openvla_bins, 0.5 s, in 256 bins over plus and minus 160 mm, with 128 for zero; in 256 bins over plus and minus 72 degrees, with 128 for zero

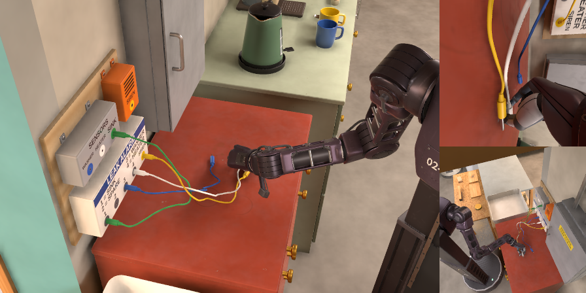R 65 49 1434, 19 6 98, -96 -19 20, 8, tips 12 24 104, 13 54 105, 5 37 62, -8 34 55, -18 33 50. Base. Camera 991, 0 -75 -66

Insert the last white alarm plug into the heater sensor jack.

128 128 128 128 128 128 4 128 132 128 128 124 128 128 128 128 128 128 128 128 128 128 128 128 128
